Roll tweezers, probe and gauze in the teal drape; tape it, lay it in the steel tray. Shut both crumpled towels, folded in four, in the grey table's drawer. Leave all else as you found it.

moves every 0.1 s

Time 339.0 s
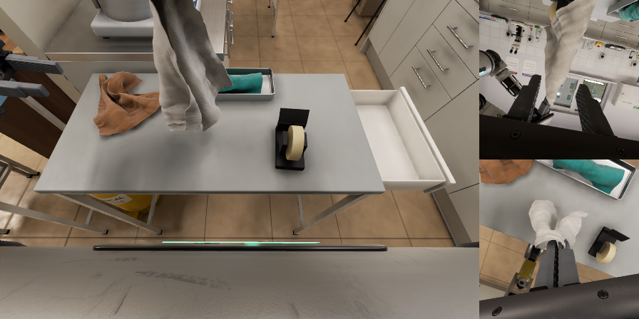C562 R482527316494598520583494556002e555477287 L423558313599514500499500600045e373538242 E500562

R502498502497518503500
R501498503498518503500
R501499503498518503500
R501499502498518503500
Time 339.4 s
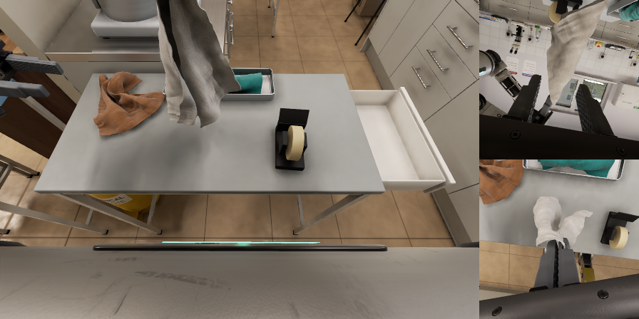C562 R482527317495598518595499531002e554475286 L422558313599514500499500600045e373538242 E500562

R501498502498518503500
R501498502498518503500
R501499503498518503500e497496496
R501499503498518502500
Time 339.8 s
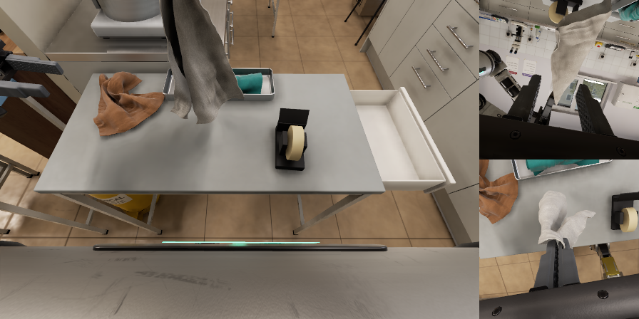C562 R483526318495599516600505503002e554474285 L423558313599514500499500600045e373538242 E500562

R501498503498518502500
R502499502498517502500
R502499502499516502500
R501499502499514502500
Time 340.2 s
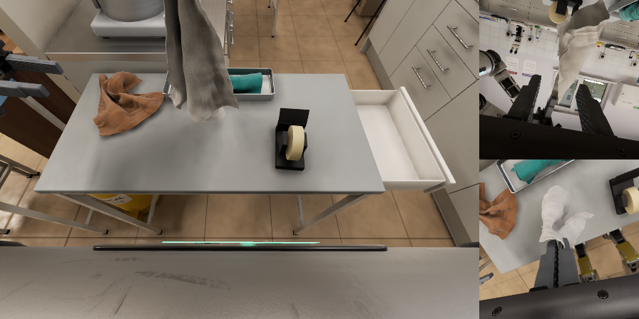C562 R483525319496599515597507476002e553473284 L423558313599514500500500600045e373538242 E500562

R500499502499512502500
R501499502499509501500
R501499501499507501500
R500500500499505501500
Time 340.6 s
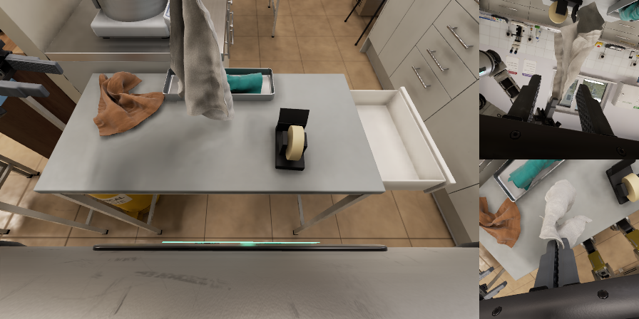C562 R484525319496599514592509462002e552473284 L423558313599514500499500600045e373538242 E500562

R500500500500503500500e498497497
hold
hold
hold
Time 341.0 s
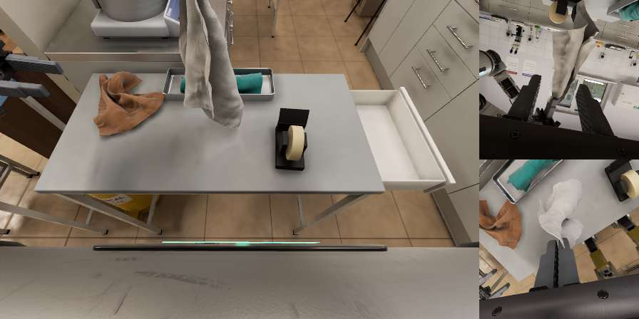C562 R484525319497599514591509459002e552472283 L423558313599514500499500600045e373538242 E500562

hold
hold
hold
hold
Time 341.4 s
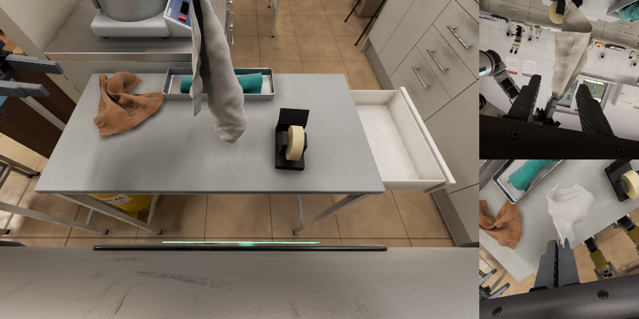C562 R484525319497599514591509459002e552472283 L423558313599514500499500600045e373538242 E500562

hold
hold
hold
hold
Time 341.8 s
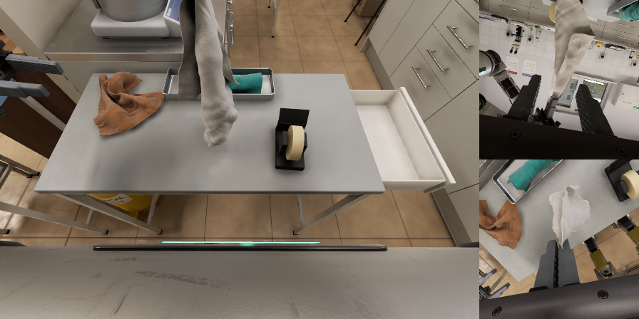C562 R484525319497599514591509459002e552472283 L423558313599514500499500600045e373538242 E500562

hold
hold
hold
hold
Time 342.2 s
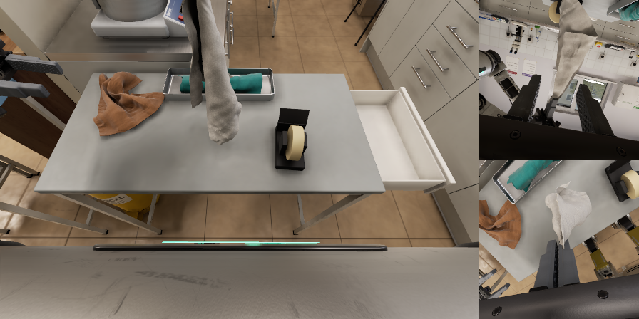C562 R484525319497599514591509459002e552472283 L423558313599514500499500600045e373538242 E500562

hold
hold
hold
hold
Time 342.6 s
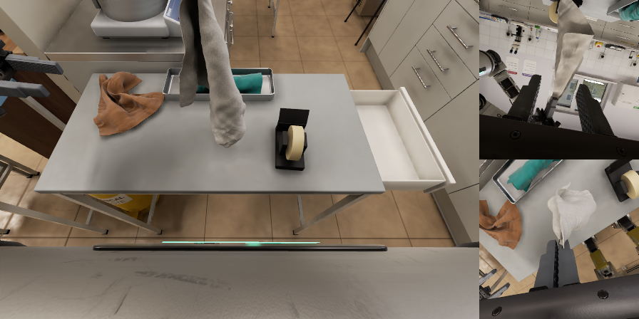C562 R484525319497599514591509459002e552472283 L423558313599514500499500600045e373538242 E500562

hold
hold
hold
hold
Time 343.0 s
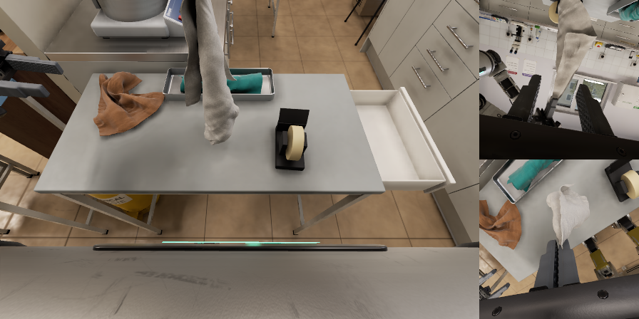C562 R484525319497599514591509459002e552472283 L423558313599514500499500600045e373538242 E500562

hold
hold
hold
hold
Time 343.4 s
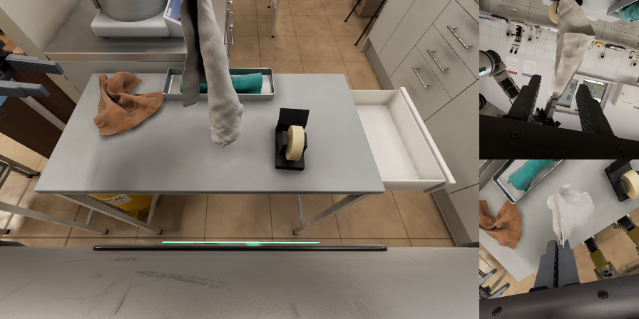C562 R484525319497599514591509459002e552472283 L423558313599514500499500600045e373538242 E500562

hold
hold
hold
hold
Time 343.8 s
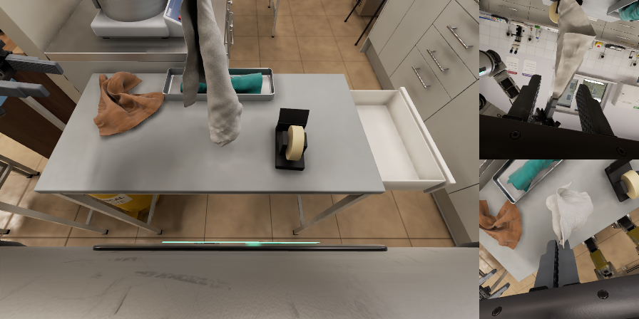C562 R484525319497599514591509459002e552472283 L423558313599514500499500600045e373538242 E500562

hold
hold
hold
hold
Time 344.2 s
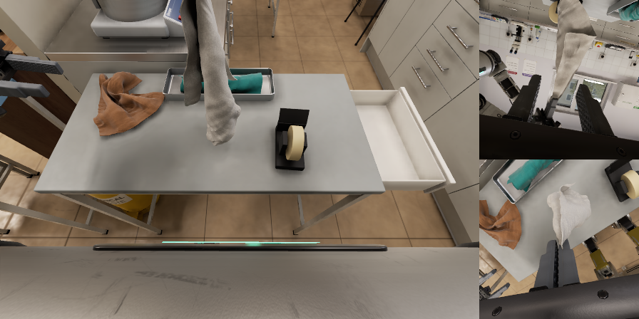C562 R484525319497599514591509459002e552472283 L423558313599514500499500600045e373538242 E500562

hold
hold
hold
hold
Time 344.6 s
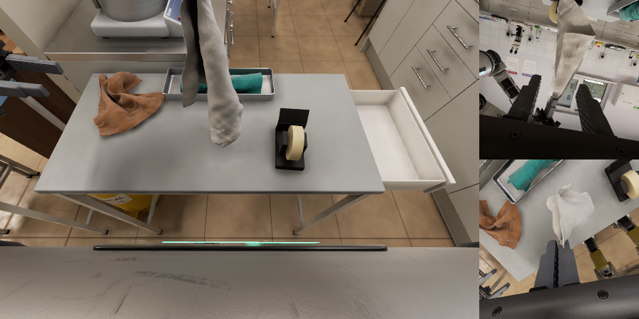C562 R484525319497599514591509459002e552472283 L423558313599514500499500600045e373538242 E500562

hold
hold
hold
hold
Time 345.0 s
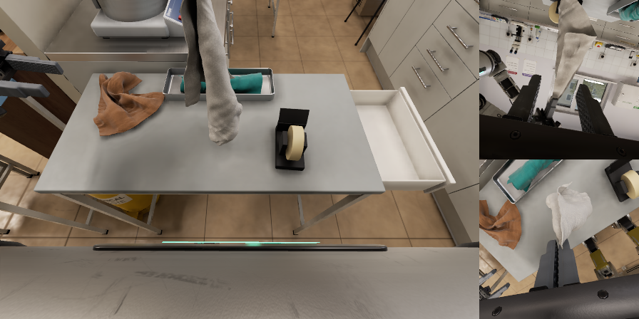C562 R484525319497599514591509459002e552472283 L423558313599514500499500600045e373538242 E500562

hold
hold
hold
hold
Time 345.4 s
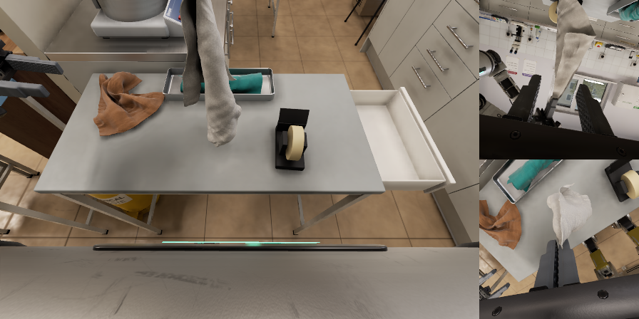C562 R484525319497599514591509459002e552472283 L423558313599514500499500600045e373538242 E500562

hold
hold
hold
hold
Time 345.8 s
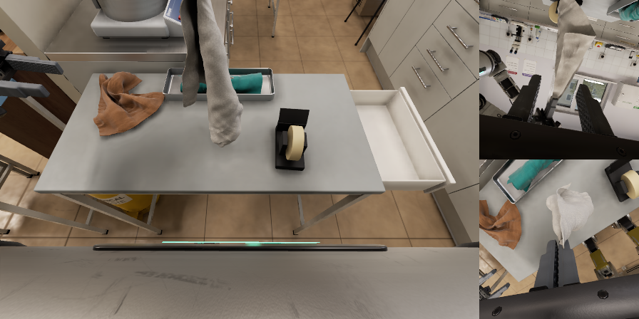C562 R484525319497599514591509459002e552472283 L423558313599514500499500600045e373538242 E500562

hold
hold
hold
hold
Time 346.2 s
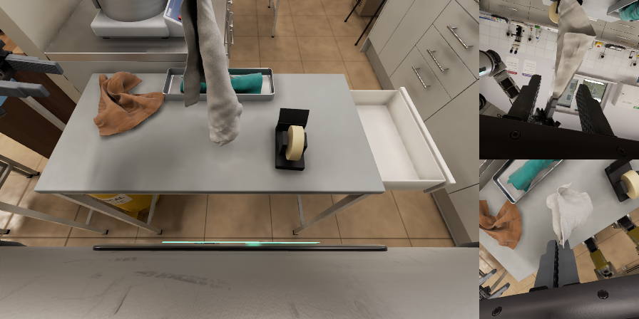C562 R484525319497599514591509459002e552472283 L423558313599514500499500600045e373538242 E500562

hold
hold
hold
hold
hold
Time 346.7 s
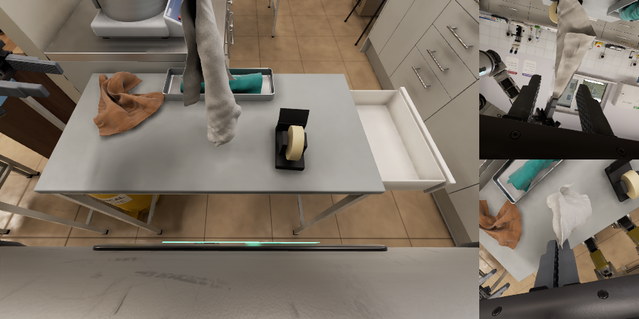C562 R484525319497599514591509459002e552472283 L423558313599514500499500600045e373538242 E500562

R500500500500499500500
R500500500500498500500
R501500500499496500500
R502500499499493499500
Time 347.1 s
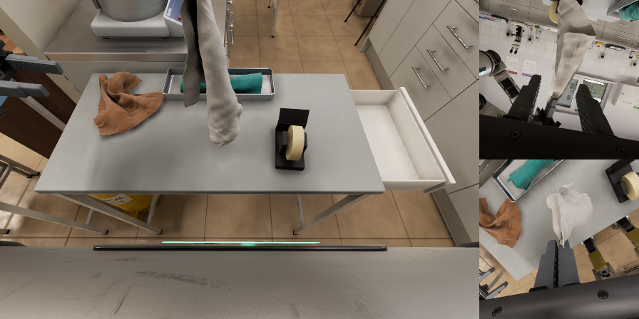C562 R484525319496599513592508462002e552473284 L422558313599514500499500600045e373538242 E500562

R502500499499490499500
R501500498499488499500
R502500498499486499500
R503500498499484498500
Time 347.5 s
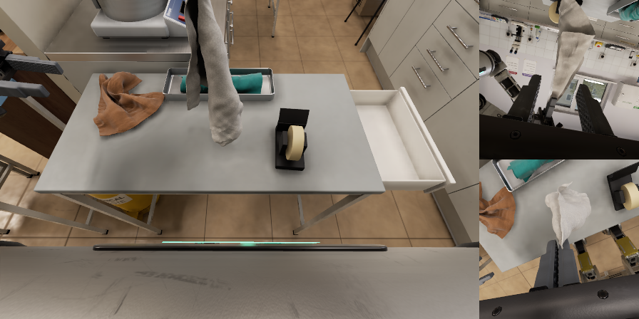C562 R485525319496599511598506480002e554474285 L422558313599514500499500600045e373538242 E500562

R503500498499482498500
R502500498499481498500e503502502
R503500497499481498500
R503500497498482498500
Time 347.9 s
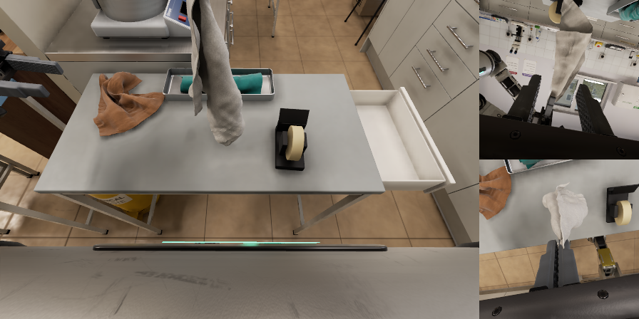C562 R486525318496600508600503508002e555476287 L422558313599514500499500600045e373538242 E500562

R502500498498482498500
R502500498498481498500
R503500497498481497500
R503500498497482497500
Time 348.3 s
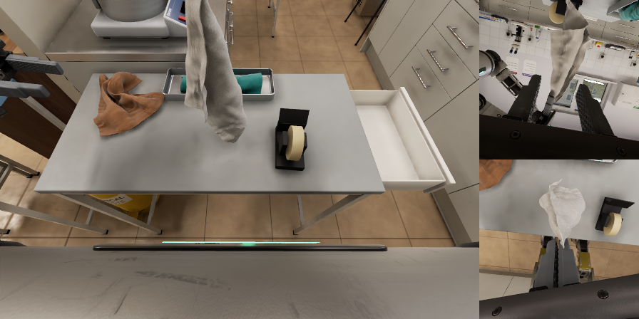C562 R487525317498600504593500536002e555478289 L423558313599514500499500600045e373538242 E500562

R502500498497482497500e496503502
R502500497498482497500
R502500497498482497500
R502500498497481497500
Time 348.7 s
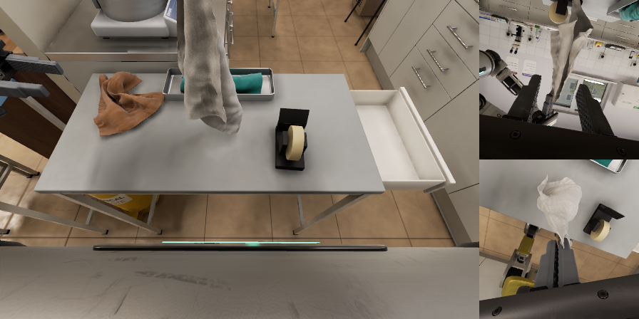C562 R488525316501600501582499558002e554480290 L423558313599514500500500600045e373538242 E500562

R502500498497481497500
R503500497497482497500
R503500497497482497500e497502501
R502500498497482498500
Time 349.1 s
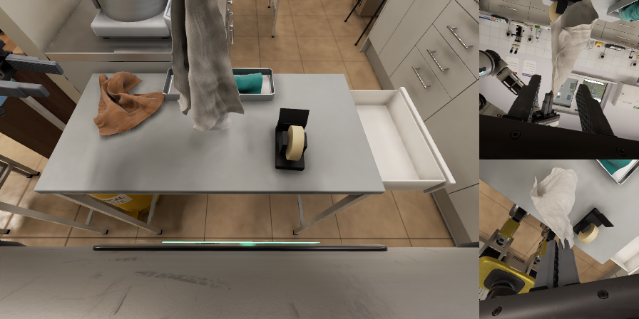C562 R489525315506600497562499579002e552482292 L423558313599514500500500600045e373538242 E500562

R502500498497482498500
R503500497497482497500
R502500497497482497500
R502500498497483498500e495501500
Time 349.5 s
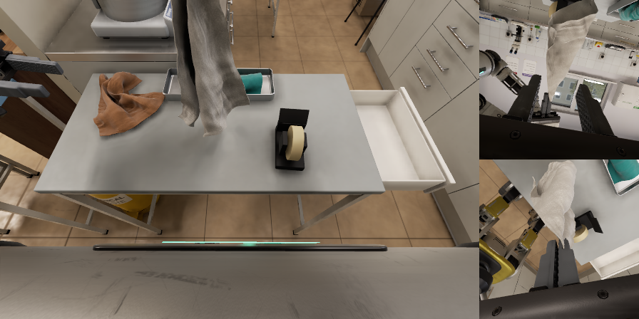C562 R490525313512599494534501594002e551484293 L422558313599514500499500600045e373538242 E500562

R502500498497485498500e496497497
R502500498497487498500e496494496
R501500499498490498500
R501500499499493499500
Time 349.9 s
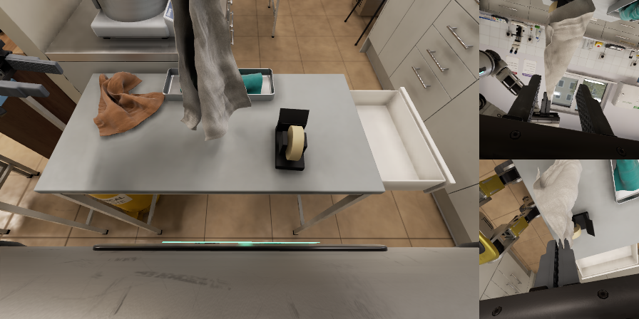C562 R491525313516598493514505599002e549482292 L422558313599514500499500600045e373538242 E500562

R501500499499495500500
R501500500499497500500
hold
hold
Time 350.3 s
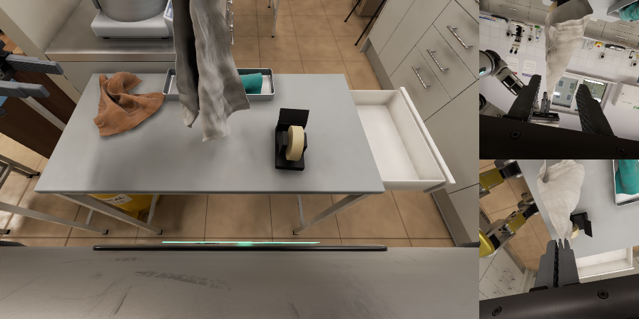C562 R491525312517598493509506599002e549483292 L422558313599514500499500600045e373538242 E500562

hold
hold
hold
R500500500500499500500
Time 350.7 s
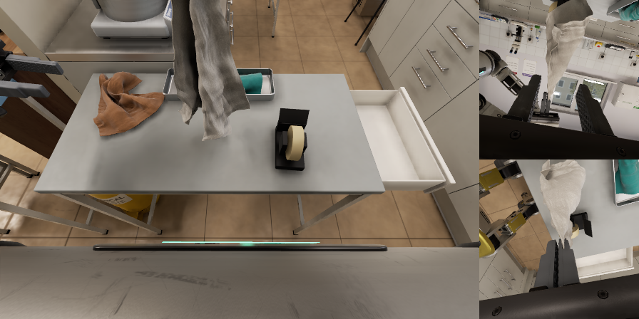C562 R491525312517598493509506599002e549483292 L422558313599514500499500600045e373538242 E500562

hold
hold
hold
hold
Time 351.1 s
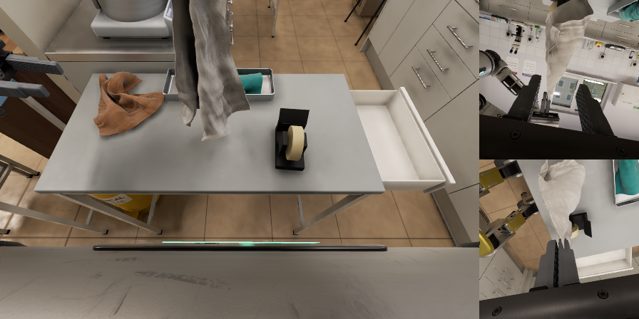C562 R491525312517598493508506599002e549483292 L423558313599514500500500600045e373538242 E500562

hold
hold
hold
hold
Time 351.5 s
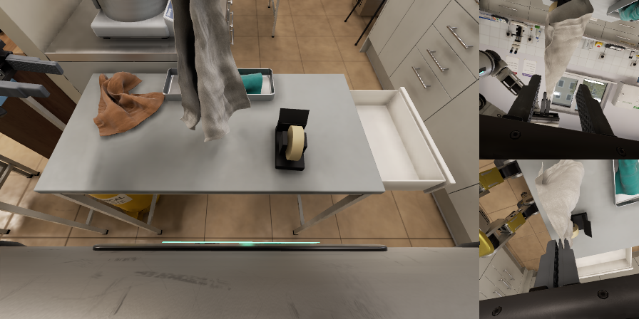C562 R491525312517598493508506599002e549483292 L423558313599514500499500600045e373538242 E500562

hold
hold
hold
hold
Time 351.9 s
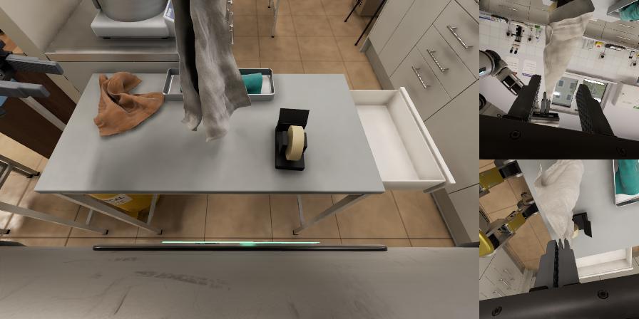C562 R491525312517598493508506599002e549483292 L423558313599514500499500600045e373538242 E500562

hold
hold
L502501500500500500490
L504502500
L507503500500501499500
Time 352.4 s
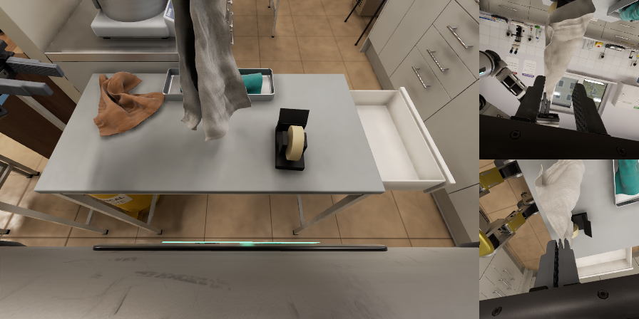C562 R491525312517598493508506599002e549483292 L423559313599514500500500600035e373538242 E500562

L510505499500502499500
L514507499500502499500
L517508498500502499500
L520509498500503499500
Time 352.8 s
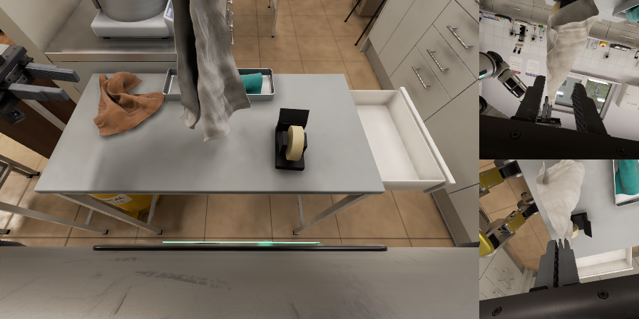C562 R491525312517598493508506599002e549483292 L429562313599513497503500600035e374541243 E500562

L521509498500503499500
L522509498500502499500
L522509497500502499500
L522508497500503499500
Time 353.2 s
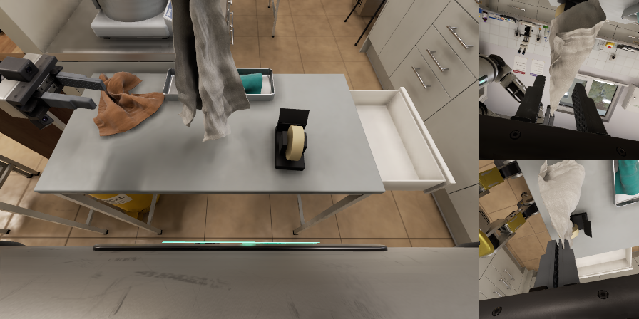C562 R491525312517598493508506599002e549483292 L439566312599511493507500600035e376545245 E500562

L523508497500503500493
L523508497500503500500
L523507497500503499500
L523506497500503499500
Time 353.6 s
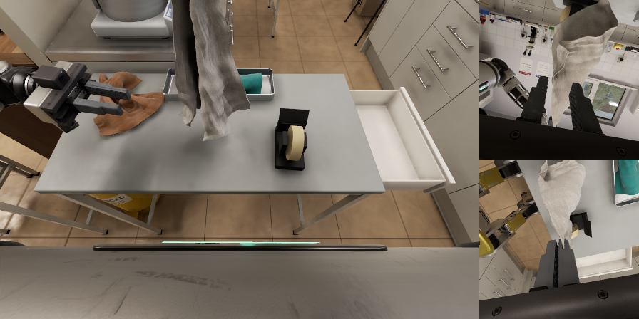C562 R491525312517598493508506599002e549483292 L450569310599510488512500599028e378550248 E500562

L523506496500504499500
L522506495500504500500
L523506495500503500500e505506507
L523505495500503499500
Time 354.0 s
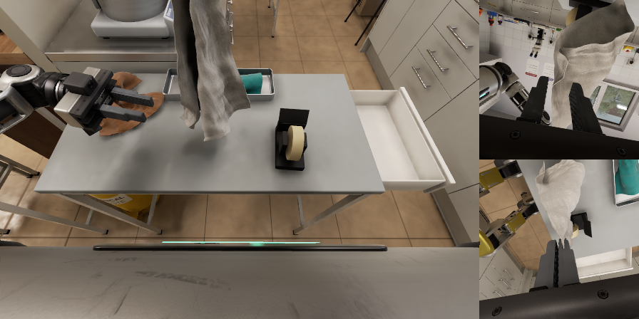C562 R491525312517598493508506599002e549483292 L460572308598509483517500599028e381554251 E500562

L523504495500503499500
L523503495500502500500
L523502495500501500500
L522502496
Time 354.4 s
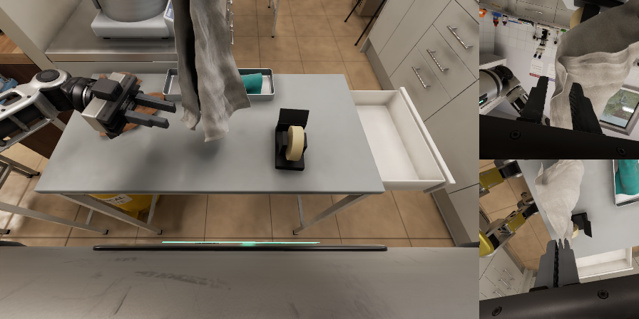C562 R491525312517598493508506599002e549483292 L470573306598508479521500598028e384559254 E500562

L520502496
L515502496
L511501497
L508500498
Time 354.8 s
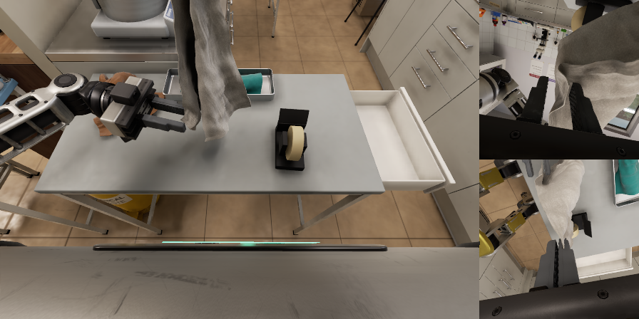C562 R491525312517598493508506599002e549483292 L478574305598508480521500598028e385561256 E500562

L505500499
L502500500
hold
L500500500
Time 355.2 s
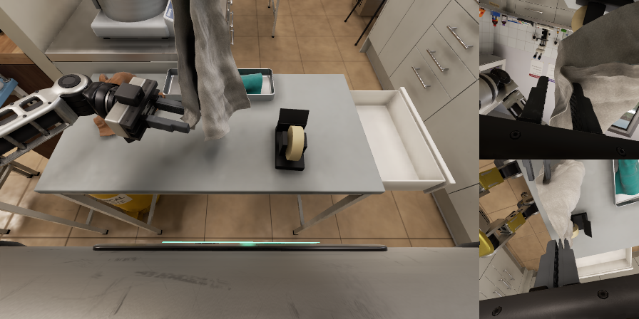C562 R491525312517598493508506599002e549483292 L479574304598508479521500598028e386561256 E500562

hold
hold
hold
hold
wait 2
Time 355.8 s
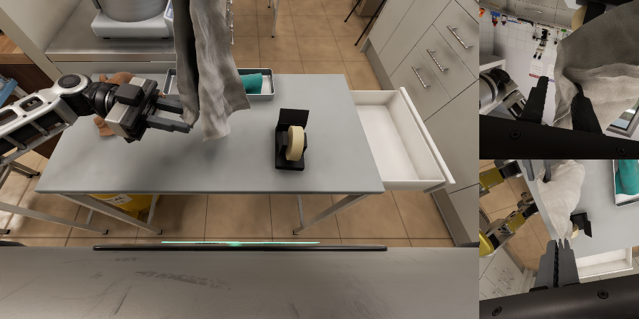C562 R491525312517598493508506599002e549483292 L479574304598508480521500598028e386561256 E500562

L501501501500500500492
L503501502500500500486
L504501503
L504501503
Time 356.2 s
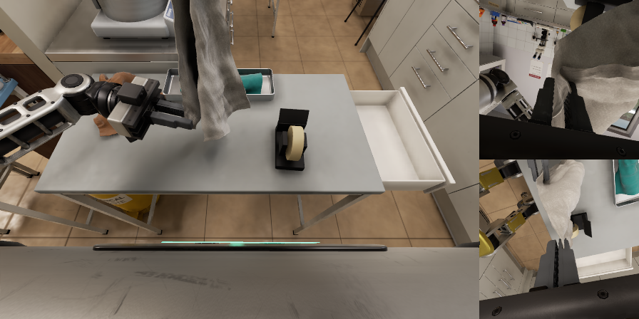C562 R491525312517598493508506599002e549483292 L480574305598508480521500598014e387562257 E500562

L502501501
hold
L500500500500500500493
L500500500500500500493
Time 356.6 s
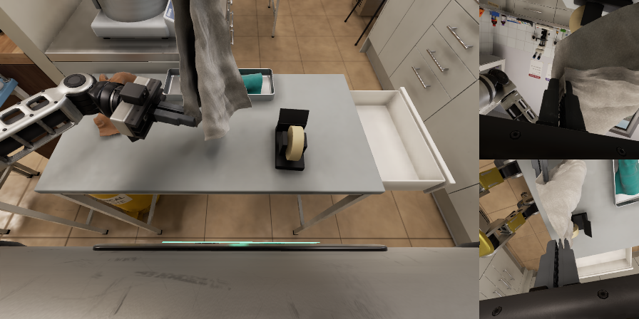C562 R491525312517598493508506599002e549483292 L481575306598508480521500598004e387562257 E500562

L500500500500500500495
hold
hold
hold
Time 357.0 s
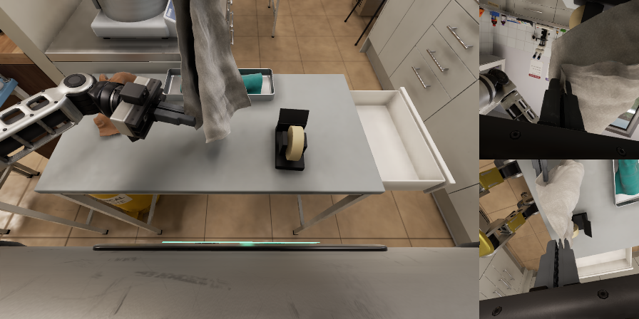C562 R491525312517598493508506599002e549483292 L481575306598508480521500598002e387562257 E500562

hold
hold
hold
hold
hold
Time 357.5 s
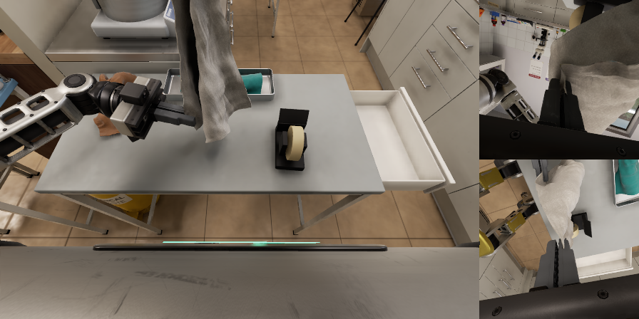C562 R491525312517598493508506599002e549483292 L480575306598508480521500598002e387562257 E500562

hold
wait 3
L499500500500500501500
L497500500500500502500
R500500499500500501500 L495499500501499504500
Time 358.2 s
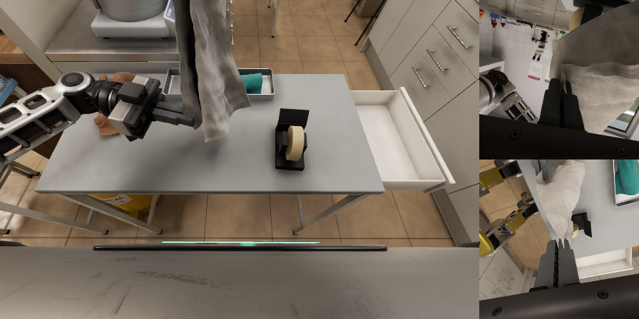C562 R491525312517598493508506599002e549483292 L480575306597511480520500598002e387562257 E500562

R500500499501500502500 L494498499501499505500
R501501498501500502500 L491498499501499507500
R501502498500499503500 L488497499501499508500
R502502498500499503500 L485496499501499510500
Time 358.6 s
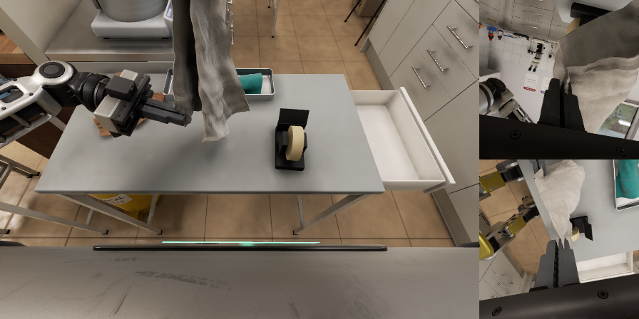C562 R492526312513599494507505600002e552483292 L475574305596522482518501598002e383557255 E500562

R502502498501499503500 L484495499501498512500
R502503497501499504500 L482495498501498513500
R503504497501500504500 L481494499501498513500
R503506497501500504500 L482492499501498512500
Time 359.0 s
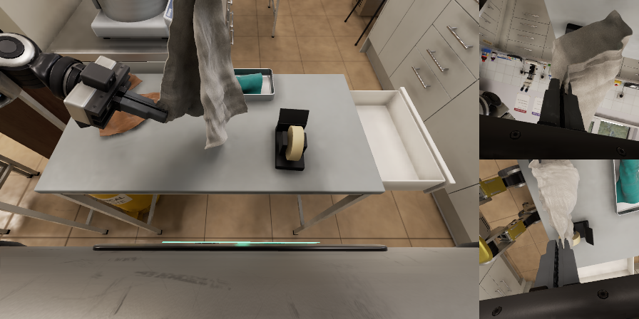C562 R493528310507600496506504600002e557484293 L467571305590541485515503599002e378547253 E500562

R503506497500499504500 L482492499501499512500
R503507497500499504500e513501499 L481491499501499513500
R502508497501499504500 L481490499501498513500
R502508497501499504500 L482489499501498513500
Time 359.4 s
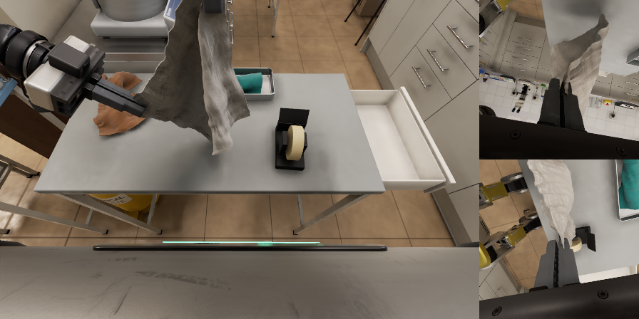C562 R494531309501600497504503600002e562484293 L459566304581558489512503599002e375540250 E500562

R502509496501499504500 L483488500502498513500
R501510496500499504500 L484488500502498513500
R500510496500499504500 L484487500501498512500
R500511497501499504500 L485487500501498512500
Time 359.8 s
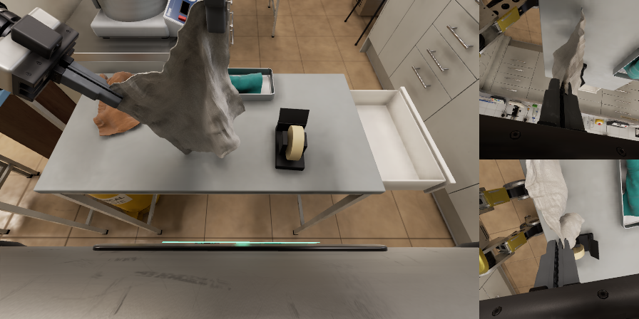C562 R494535307495600497503503600002e567486294 L451561304568573492508503600002e374535249 E500562

R499511497501500504500 L486487500501498513500
R498511496501500504500 L487487500501498513500
R496511496501499504500 L487487500501498513500
R496511497500499504500 L488487499501498513500
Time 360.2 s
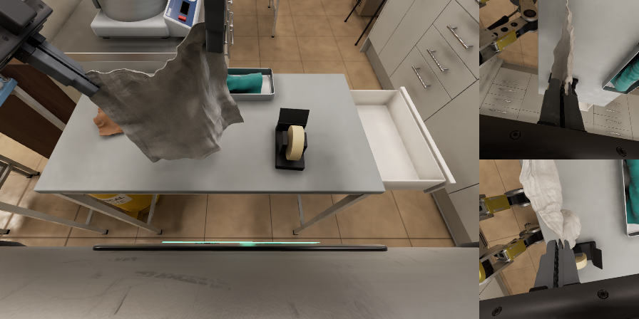C562 R493540306489599499502502600002e570489295 L445555304552585496504503600002e375533252 E500562

R496510497500499504500 L489488499501498513500
R495509497501499504500 L490488500501499512500
R494509497501499504500e502501500 L491489500501499512500
R495508497501500503500e501501500 L492491500501498511500
